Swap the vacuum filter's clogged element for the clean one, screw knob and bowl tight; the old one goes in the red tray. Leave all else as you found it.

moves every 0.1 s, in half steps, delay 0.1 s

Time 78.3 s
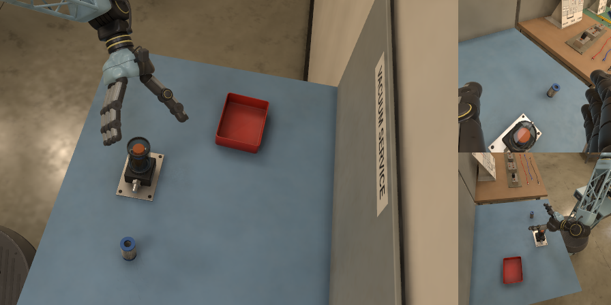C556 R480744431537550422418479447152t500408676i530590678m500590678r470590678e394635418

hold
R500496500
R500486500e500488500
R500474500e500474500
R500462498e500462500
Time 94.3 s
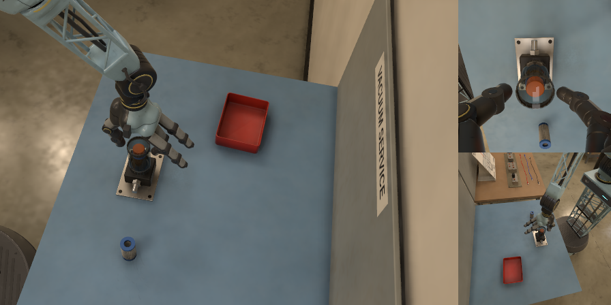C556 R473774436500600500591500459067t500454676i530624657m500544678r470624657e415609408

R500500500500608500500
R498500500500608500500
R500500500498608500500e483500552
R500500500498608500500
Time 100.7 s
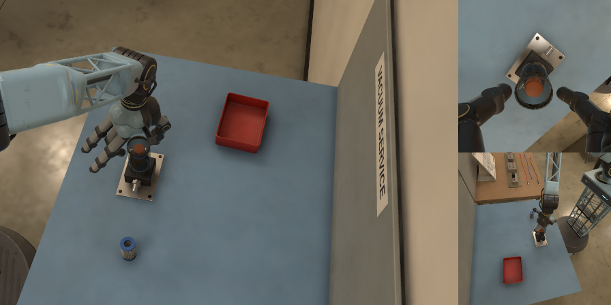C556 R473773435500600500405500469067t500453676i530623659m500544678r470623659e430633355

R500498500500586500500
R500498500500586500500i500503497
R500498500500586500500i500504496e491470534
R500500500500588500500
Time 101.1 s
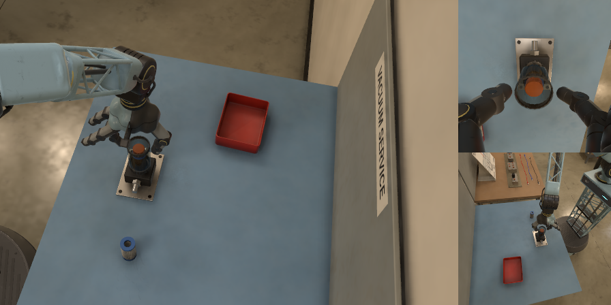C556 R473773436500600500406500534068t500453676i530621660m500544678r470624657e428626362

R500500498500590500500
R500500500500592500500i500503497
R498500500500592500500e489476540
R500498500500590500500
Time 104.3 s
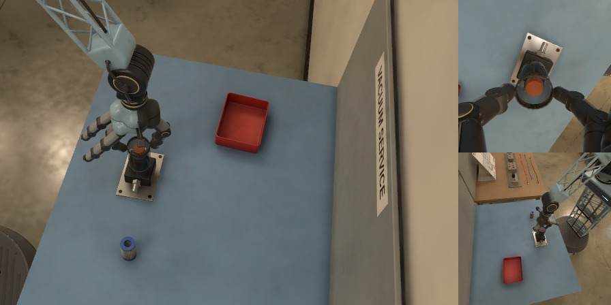C556 R473773436500600500402500480054t500459676i530621660m500537678r470623658e403612441

Rt500524494i500494505m500465488r500492506
R500500500500482500500t500523494i500494505r500492506
R500500500500450500500t500526493i500493505m500464487r500492506
R500500500500422500500i500493505r500492505
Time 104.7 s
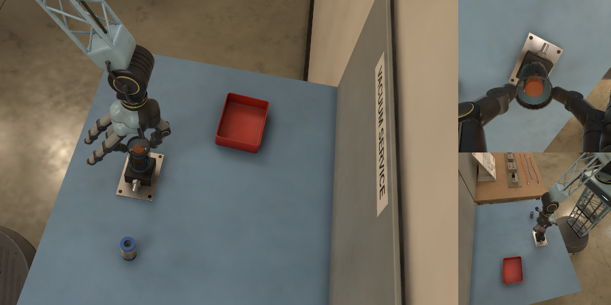C556 R473773436500600500407500463050t500461675i530612667m500535677r470614665e404611439

R500500500500404500500t500525493r500492505
R498498500500396500500r500492505
R498498500500392500500i500501499r500493504
R498498500500390500500r500493504
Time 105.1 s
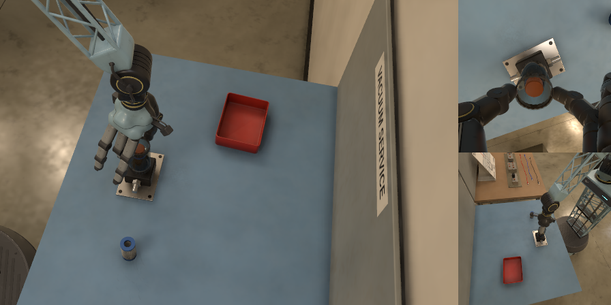C556 R473773436500600500460500409050t500462675i530606672m500535677r470605671e407609429

R498498500500390500500r500493504
R498498500500390500500
R498498500500390502500r500495503e522496439
R498498500500390502500
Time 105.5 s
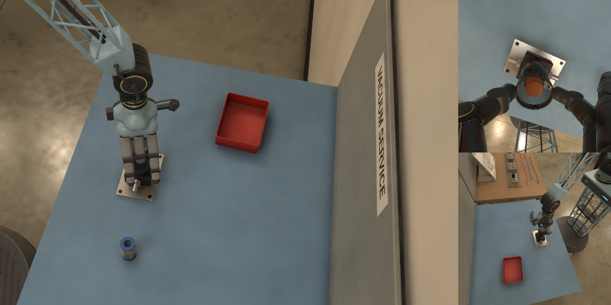C556 R473773436500600499542499409050t500462675i530603673m500535678r470598675e411608418

R498498500502392500500
R496498500502392500500
R498498500500390500500
R498498498500390500500
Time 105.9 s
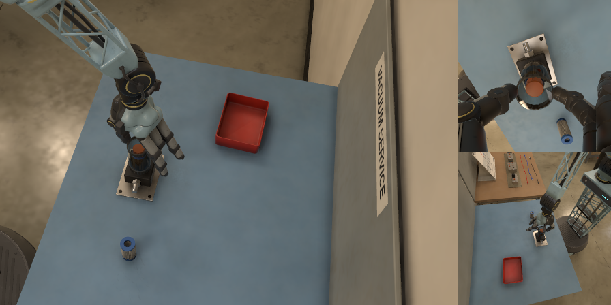C556 R473773436501600500595499470050t500462675i530603673m500536678r470596676e415608406

R498498498500392500500
R498498498500394502500
R498498498500394502500e518514438
R498498498500396500500
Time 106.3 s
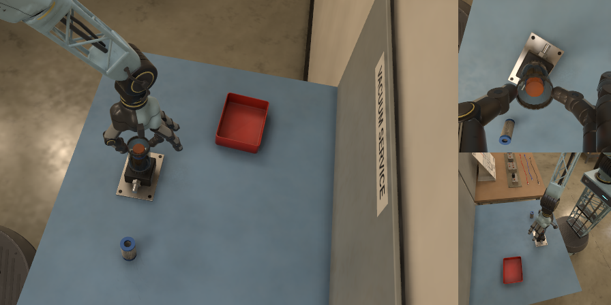C556 R473773436500600500587500550050t500462675i530603673m500536678r470596676e419610394

R498498498500398500500
R498498500500398500500
R498498498500400500500e517522440
R498498498500402500500
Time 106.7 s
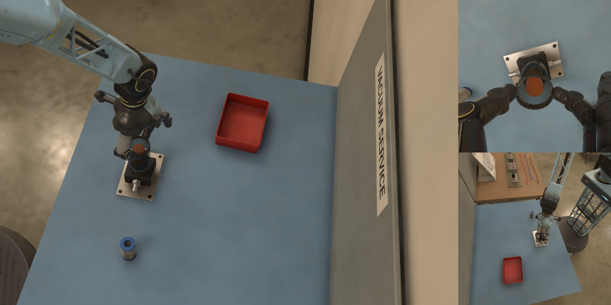C556 R473773436501600500526500596050t500462675i530603673m500536678r470596676e422614383

R498498498500404502500
R498498498500406500500
R498498498500406500500
R498498498500408500500
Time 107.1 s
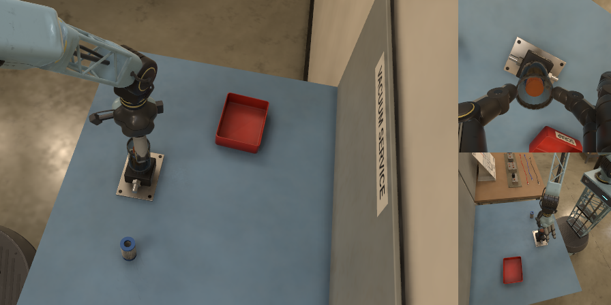C556 R473773436500600500463500593050t500462675i530603673m500536678r470596676e424618374

R498496498498410500500e513528454
R498496500498412500500
R498494500500412500500
R498494500500412500500
